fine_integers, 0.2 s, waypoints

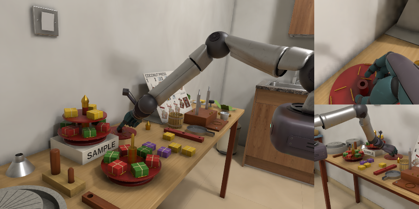R 771 -4 36, 59 26 -77, 40 -92 0, 25, tips 15 19 125, 15 74 126, 6 44 74, -10 40 66, -21 39 59. Base. Camera 136 725 395, 50 -83 -25, -84 -53 7
77108,-376,3603,-27704,-5683,-10014,2478,1517,1917,12466,1501,7430,12567,639,4359,7437,-963,3996,6581,-2093,3886,5949,0,0,0

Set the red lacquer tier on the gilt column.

77331,-311,3073,-27704,-5684,-10033,2473,1526,1926,12467,1498,7456,12574,636,4369,7458,-966,3996,6586,-2103,3938,5922,-7,9,0
